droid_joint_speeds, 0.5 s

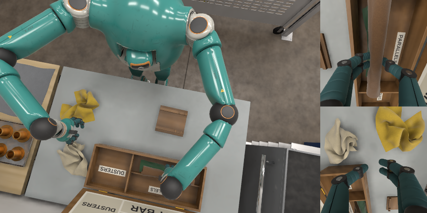R joints 100 62 -76 94 100 -89 -125, 503 -197 1005, -1 0 -100, -100 2 1, 24, tips 0 -21 145, 12 20 147, -12 20 147. L joints 96 49 -74 60 -88 88 32, 617 233 963, 4 1 -100, 100 0 4, 20, tips 0 24 146, 12 -13 147, -12 -13 147. Torso joints 469. Base. Camera 458 163 1804, -16 -3 -99, -20 98 0

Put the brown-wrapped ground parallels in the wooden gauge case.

[0.00, 0.00, 0.00, 0.00, 0.00, 0.00, 0.00, 0.81, 0.000, 0.000, 0.000, 0.000, 0.000, 0.000, 0.000, 0.000, 0.000, -0.08, -0.07, -0.02, -0.10, -0.10, -0.21, -0.06, 0.96, 0.000, 0.000, 0.000, 0.000, 0.000, 0.000, 0.000, 0.000, 0.000, 0.000, 0.000, 0.000, 0.000]
